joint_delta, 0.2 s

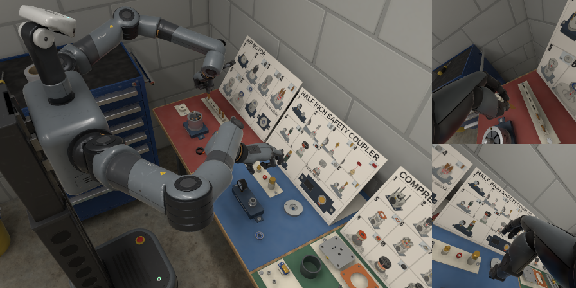R joints 82 94 -91 126 -146 58 -88, 555 -286 999, 33 -8 -94, 90 -26 34, 78, tips 17 -1 123, 28 94 125, 6 94 125, -13 40 67. L joints 96 47 -102 73 -96 93 -39, 614 198 975, 12 -3 -99, 10 -99 4, 0, tips 18 -45 121, 25 -58 122, 6 -44 75, -13 -40 67. Torso joints 673. Base. Camera 28 -845 1861, 36 60 -71, 86 -52 0

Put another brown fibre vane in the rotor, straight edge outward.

R499499500499499500501501t500500500i500500500m500500500r500500500 L469466535393609603649500t503489495i500506498m500500500r500500499 B500500500
